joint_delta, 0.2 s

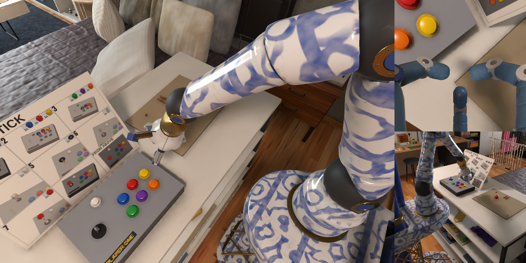R joints -36 17 -19 122 -1 20 83, 509 126 947, 38 2 -92, 42 -89 16, 27, tips 0 -23 132, 18 11 132, -18 10 132. Torso joints 524. Base. Camera 205 365 1505, 36 -50 -79, -80 -60 3

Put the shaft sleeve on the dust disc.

R655470576548541440318501t500500500i501500501m499501501 B500500500
